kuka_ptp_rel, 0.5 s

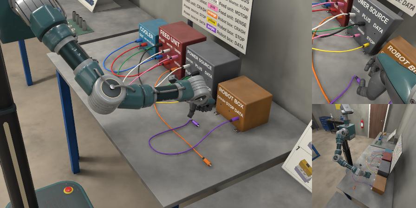R joints 24 49 -27 69 87 -54 -38, 552 -333 49, -9 19 -98, 88 48 1, 14, tips 17 27 106, 17 67 108, 7 44 74, -10 40 66, -21 39 60. Torso joints 808. Base. Camera -196 -1412 989, 39 73 -57, 88 -48 0

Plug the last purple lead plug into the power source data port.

PTP_REL {A1 -7.78, A2 2.50, A3 0.67, A4 12.02, A5 -23.78, A6 11.65, A7 45.84}
GRIP(13.2)
